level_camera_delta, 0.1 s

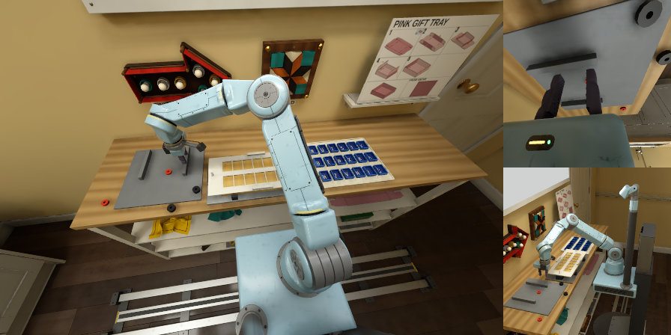R -268 518 421, -1 100 1, 13 1 -99, 36. Base. Camera 614, 0 80 60, 100 0 0

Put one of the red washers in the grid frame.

R501499500500500500500 B500547500
